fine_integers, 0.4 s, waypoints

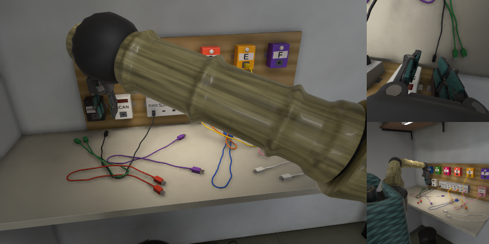R 738 -865 126, 0 -14 -99, 100 4 0, 42. Base. Camera 386 39 527, 6 -89 -44, -100 -6 -3
73828,-86523,12570,21092,21850,-1548,4205,0,0,0

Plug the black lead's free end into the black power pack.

75101,-86478,12159,21087,21766,-1459,4204,13,0,8
